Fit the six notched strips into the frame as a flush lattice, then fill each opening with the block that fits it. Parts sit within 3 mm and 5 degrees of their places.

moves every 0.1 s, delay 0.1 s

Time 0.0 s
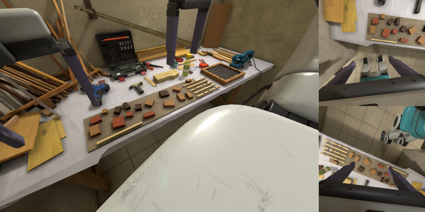C545 R521537344500600500431500427128e588494318 L449547285500600500569500573128e411495222

hold
R502502500500501500500 L497501496
R506505501500504500500 L492503489
R512510502500508500500 L484505478
R518515504500513500500 L476508467
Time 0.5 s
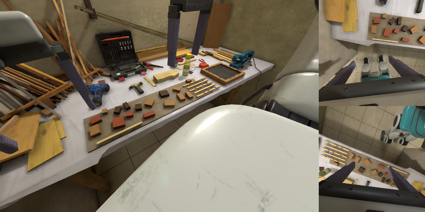C545 R524540344500600500427500432128e590497319 L445548280500600500569500573128e406496217

R523518505500516500500e519515493 L471510460
R526519505500517500500e520508485 L469510457
R490493496500495500500e494498504 L498501498500500500500
R480486495e484494512
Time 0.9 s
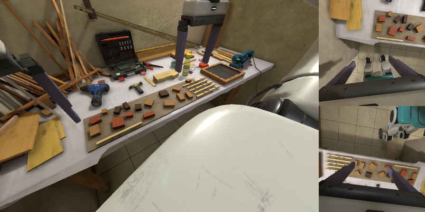C545 R529544346499600500419499441128e594501317 L441550274499600500569500573128e402498212

R490495498500495499500e493497505
R498500500
hold
L500501501
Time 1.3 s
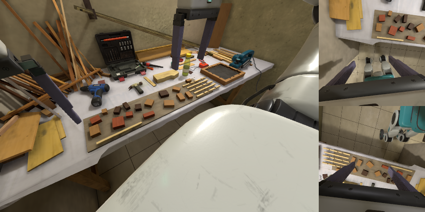C545 R527542345499600500422499438128e592500319 L441550274499600500569500572128e402498212

L503501503
L505501504
L507500504
hold
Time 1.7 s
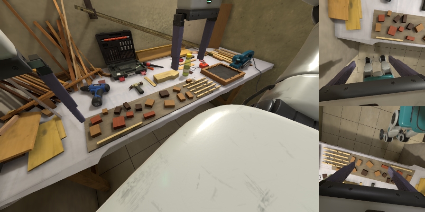C545 R527543345499600500422499438128e593500319 L444550276500600500569500573128e404497214

hold
hold
hold
R505503501500503500500
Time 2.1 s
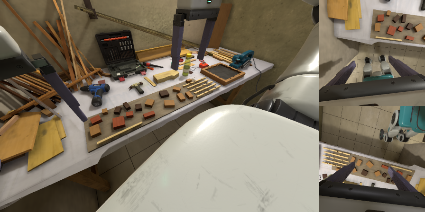C545 R527542345499600500422499438128e593500319 L444550276500600500569500573128e404497214

R510508502500507500500e508505496
R519514504500511500500e515507490
R526518506500515500500e519508484
R529521506500518500500e520505479
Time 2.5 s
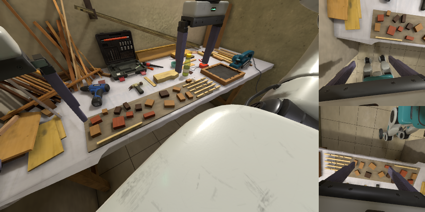C545 R535548347499600500413499451128e599504315 L444550276500600500569500573128e404497214

R531522506500519499500e519503477
R531521506500519499500e518504478
R531520506500518499500e516504478
R529517506500517499500
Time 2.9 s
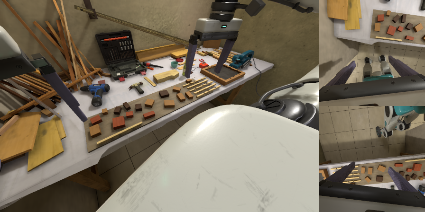C545 R548557349499600500403499478128e607506305 L444550276500600500569500573128e404497214

R525513505500515499500
R518508504500511500500
R511505502500506500500
R505502501500503499500
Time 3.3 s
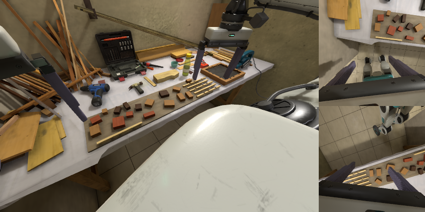C545 R556562351499600500400499495128e610506299 L444550276500600500569500573128e404497214

hold
hold
hold
hold
B500500496
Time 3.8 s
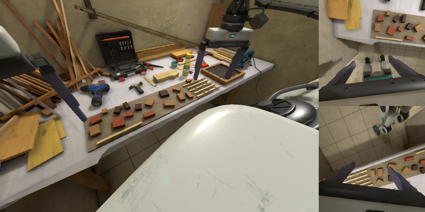C545 R557562351500600500400500496128e610505299 L444550276500600500569500573128e404497214

B500500489
B500500481
B500500474
R501500500 B500500466
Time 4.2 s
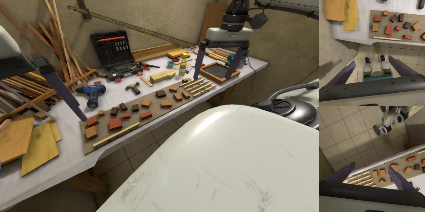C545 R557562351500600500400500496128e610505299 L444550276500600500569500573128e404497214

B500500459
R501500500 L501500501 B500500452
B500500446
R501500500 B500500441
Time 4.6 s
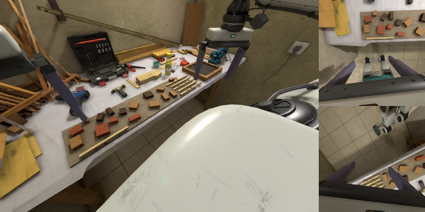C545 R557562351500600500400500496128e610505299 L444550276500600500569500573128e404497214

B500500436
B500500431
B500500427
R501500499 B500500423
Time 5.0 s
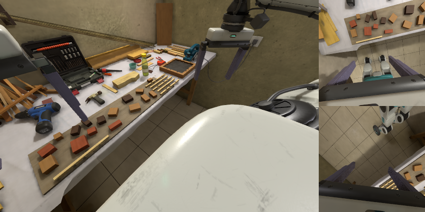C545 R557562351500600500400500496128e610505299 L444550276500600500569500573128e404497214

B500500421
B500500419
B500500418
B500500418
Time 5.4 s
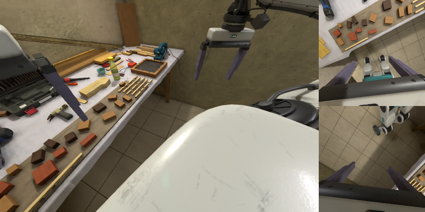C545 R557562351500600500400499496128e610505298 L444550276500600500569500573128e404497214

B500500418
B500500419
B500500421
B500500424
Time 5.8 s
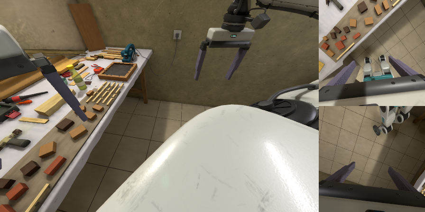C545 R557562351499600500400499496128e610505298 L444550276500600500569500573128e404497214

B500500427
B500500431
B500500436
R499500500 B500500441
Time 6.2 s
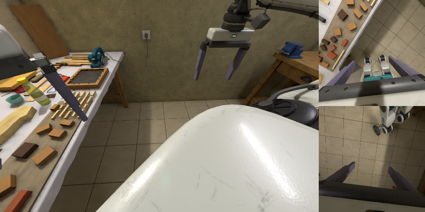C545 R557562351499600500400499496128e610505298 L444550276500600500569500573128e404497214

B500500447
B500500453
B500500459
B500500466
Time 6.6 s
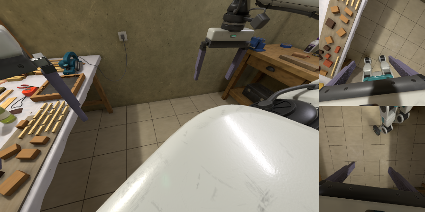C545 R557562351500600500400499496128e610505299 L444550276499600500569500573128e404497214

B500500474
R499500501 B500500482
L499500499 B500500489
R499500500 B501500496
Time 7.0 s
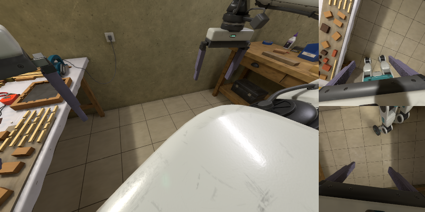C545 R557562351500600500400500496128e610505299 L444550276499600500569500573128e404497214

B507500500
B516500501
B526500500
R499501502500500500500 B536500500
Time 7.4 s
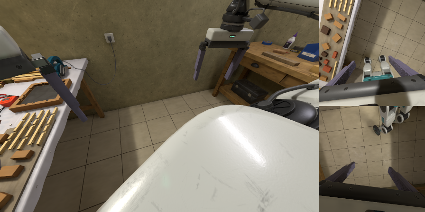C545 R557562351500600500400500496128e610506299 L444550276499600501569500573128e404497214

R499500501 B544500500
B551500500
B558500500
B563500500
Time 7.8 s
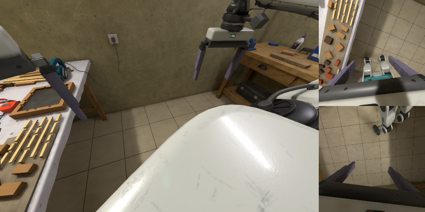C545 R557561351499600500400499496128e610506299 L444550276499600501569500573128e404497214

B565500500
B567500500
B567500500
B566500500
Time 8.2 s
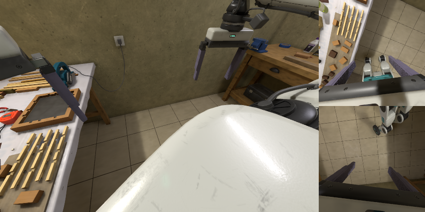C545 R557562351499600500400499496128e610505299 L444550276500600500569500573128e404497214

B563500500
B559500500
B553500501
B546500501
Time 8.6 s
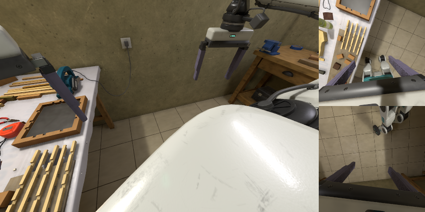C545 R557562351500600500400500496128e610505299 L444550276500600500569500573128e404497214

B538500500
R501500499 B529500500
B520500500
B510500500
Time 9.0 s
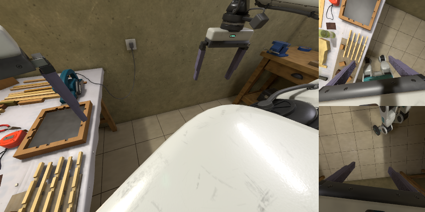C545 R557562351500600500400500496128e610505299 L444550276500600500569500573128e404497214

B503500503
B499500513
B499500527
B500500540
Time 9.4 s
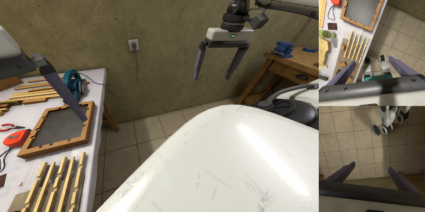C545 R557562351499600500400499496128e610506299 L444550276499600500569500573128e404497214

R498500501 B501500551
L499500499 B501500560
R499500500 B500500568
B500500572
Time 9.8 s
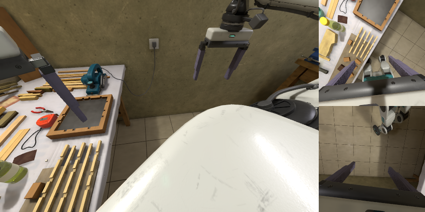C545 R556562351500600500400500496128e610506299 L444550276500600500569500573128e404497213

B500500574
B500500574
B500500571
B500500566
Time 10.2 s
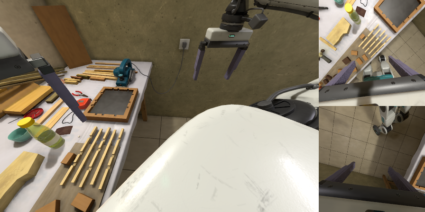C545 R556562351500600500400500496128e610505299 L444550276500600501569500573128e404497214

L500500500 B500500558
B500500548
B500500537
R501500500 B500500524
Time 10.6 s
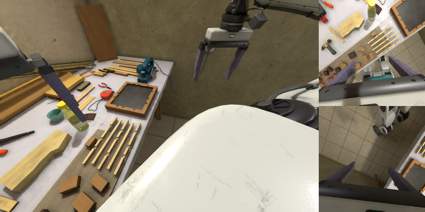C545 R556562351500600500400500496128e610505299 L444550276500600501569500573128e404497214

L501500501 B500500511
R502500500
hold
hold
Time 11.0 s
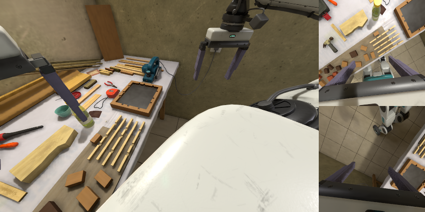C545 R557562351500600500400500496128e610506299 L444550276500600500569500573128e404497214

hold
R499510500 L496501495
R499522499 L491503488
R495535497500501500500 L483505478
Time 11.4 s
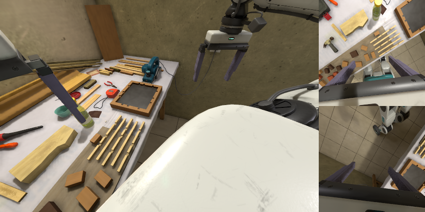C545 R557566351500600500400500496128e610506299 L442550273499600501569500573128e402498211

R489543494500501500460 L476507469
R482545489500502500460 L472508463
R476542485500503500460 L470508461
R469536482501504500460 L470508460e486513454
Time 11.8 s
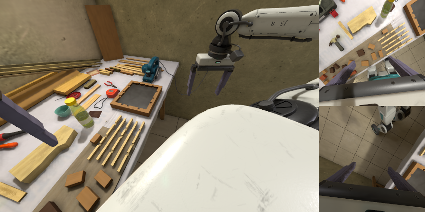C545 R549585347500600499400500499103e610509303 L430554258500600501569499572128e393503195

R463530479501504500460 L470509461e490513453
R459523476500505500460 L470508461
R457517475500505500460 L470507461
R458511475500505501478 L472507463
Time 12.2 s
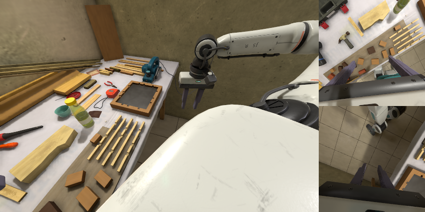C545 R532596337500600500400500506024e604518317 L417557241500600501569499572128e390511174

R460507476500505501500 L473507465
R460504476499506500500 L474506466
R459502476499506500500e449576536 L473506465
R457501475500505500500e439555530 L474506466
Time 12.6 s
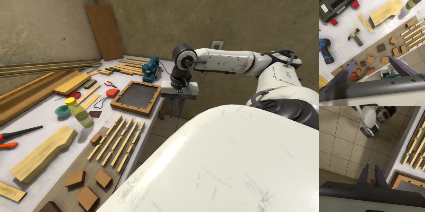C545 R514598326500600500401500514022e587548334 L405560226500600501569499572128e391519156

R455500473500505500500e434534525 L476505469
R454500473500506500500e433518520 L481503475
R453500473500506500500e436503516 L487501484
R454501472500505501500e439492511 L493501491
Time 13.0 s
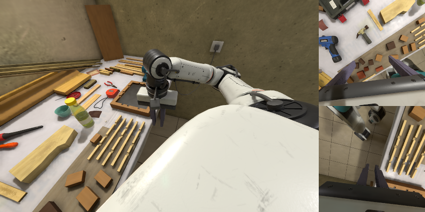C545 R494598315501600500403501522022e558557344 L397562215500600501569500572128e395525146

R454501472499505501500e444485507
R457504474499506501500e450483503
R462509477499505501500e459484500 L500500501
R472513484499503501500e473487499
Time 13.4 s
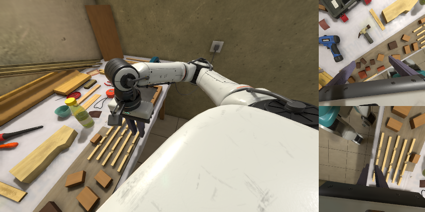C545 R476600304501600501405501530022e535550346 L396562214500600500569500572128e395525145

R486514492e489494499
R497512498
hold
R500501500
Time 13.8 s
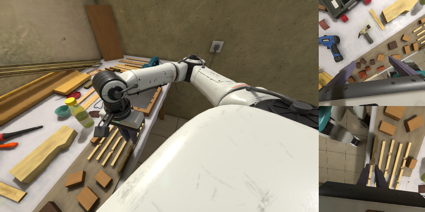C545 R472605302500600500405500531022e532549345 L396562214500600500569500573128e395525145

hold
hold
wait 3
R501510501
R502519502500499500500
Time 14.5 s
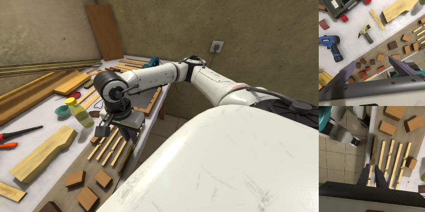C545 R472605302500600500405500531022e533550345 L396562214500600500569500573128e395525145

R502518502 L500500500
R500512501
R500507500
hold
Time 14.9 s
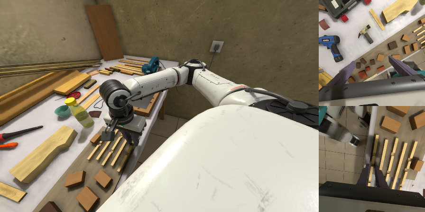C545 R472612302500600500405500530022e534552345 L396562214500600500569500573128e395525145

R500501500
R500500500500500500478
hold
hold
hold
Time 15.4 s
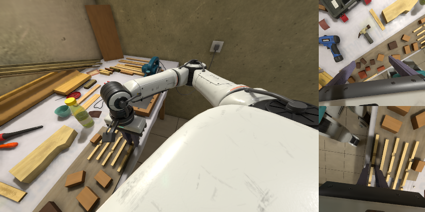C545 R473612302500600500405500530017e534552345 L396562214500600500569500573128e395525145

hold
hold
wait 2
R500491500
R500481502
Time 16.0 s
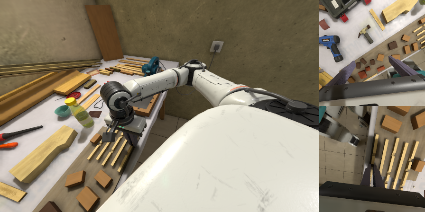C545 R473611302500600500405500530009e534552345 L396562214500600500569500573128e395525145

R502472512
R503469525
R504477538
R505487547
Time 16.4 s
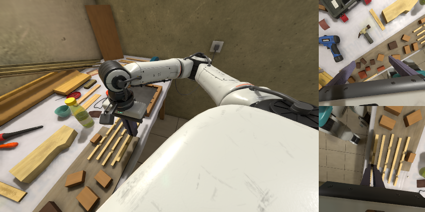C545 R474599313500600500405500530009e539546347 L396562214500600500569500573128e395525145

R506494552
R506497553
R506499553501501500500
R506500553
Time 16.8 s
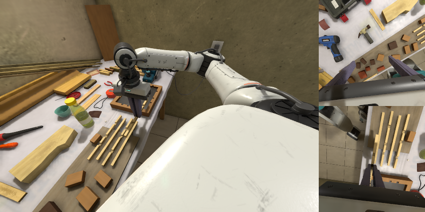C545 R476597335500600499405500531009e549544347 L396562214500600500569500573128e395525145

R506501553
R505500553
R505500553
R506501551
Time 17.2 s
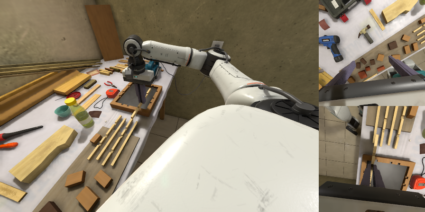C545 R479598359500600499405501531009e552543347 L396562214500600500569500573128e395525145

R505505547
R504509540
R502512523
R500514508
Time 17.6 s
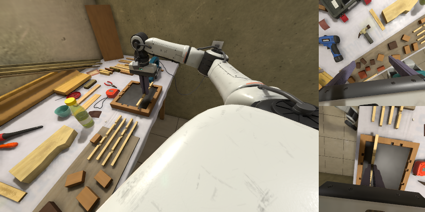C545 R481601375500600499405500531009e550544347 L396562214500600500569500573128e395525145

R499509501
hold
hold
hold
hold
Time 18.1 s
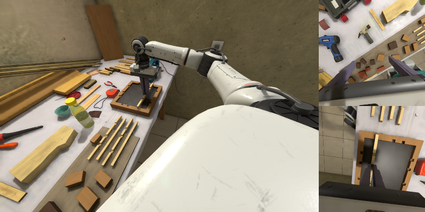C545 R481603375500600500405500531009e550545347 L396562214500600500569500573128e395525145

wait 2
R501501501
R502502503500500501500
R502503502
R501504501
R500505500
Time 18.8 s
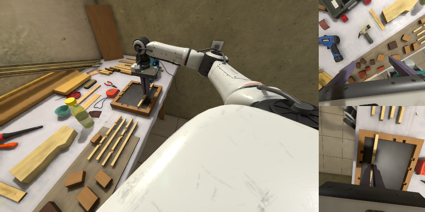C545 R481604376499600500405499531009e551545347 L396562214500600500569500573128e395525145

R500505500
R499505500
R500505500
R500505500
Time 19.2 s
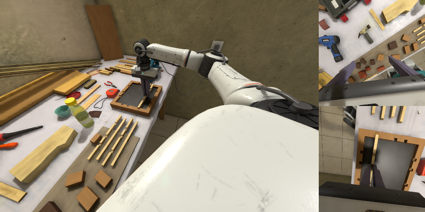C545 R481606376499600500405499531009e551546347 L396562214500600500569500573128e395525145

R500505500
R500505500
R500504500
hold
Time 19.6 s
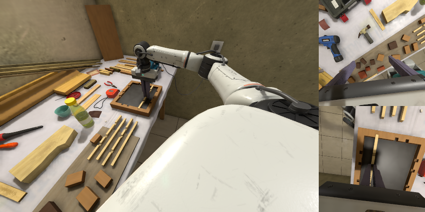C545 R481609376499600500405499531009e551547347 L396562214500600500569500573128e395525145

hold
R500500500500500500510
R500500500500500500509
hold
hold
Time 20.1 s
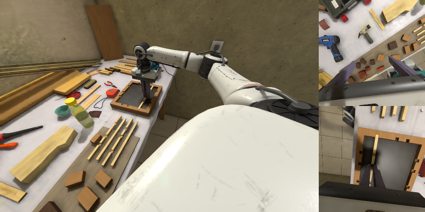C545 R481609376499600500405499531019e551547347 L396562214500600500569500573128e395525145

R500498500
R500489500
R500480500
R500485500
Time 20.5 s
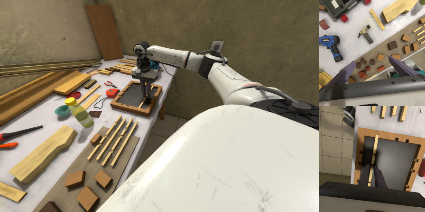C545 R481606376499600500405499531018e551545347 L396562214500600500569500573128e395525145

hold
hold
hold
R500500499
R499497497
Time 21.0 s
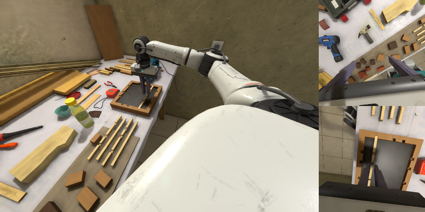C545 R481603376499600500405499531018e551545347 L396562214500600500569500573128e395525145

R497491494
R490488485e495493501
R481490472
R476494463500500500504
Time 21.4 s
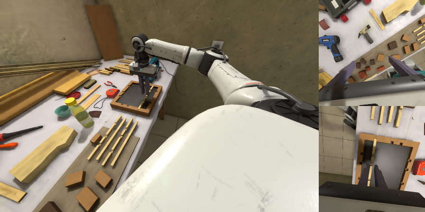C545 R478599371499600500405499531018e548543347 L396562214500600500569500573128e395525145

R474497459
R473499458
R473500457
R473500457
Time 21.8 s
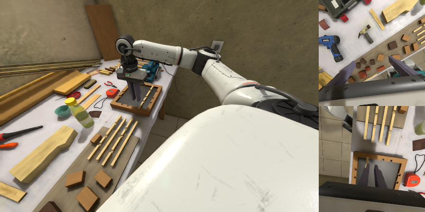C545 R467598353499600500405499531021e540544347 L396562214500600500569500573128e395525145

R473500457
R473500457
R473500458
R473500458
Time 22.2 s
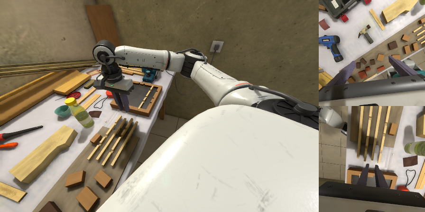C545 R455598334500600500405499531022e526545345 L396562214500600500569500573128e395525145

R473501457500500499500
R474504460
R477509466
R485513477
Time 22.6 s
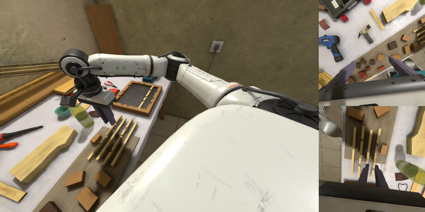C545 R443599317501600501405501531022e512546339 L396562214500600500569500573128e395525145

R493514489
R498511497
hold
hold
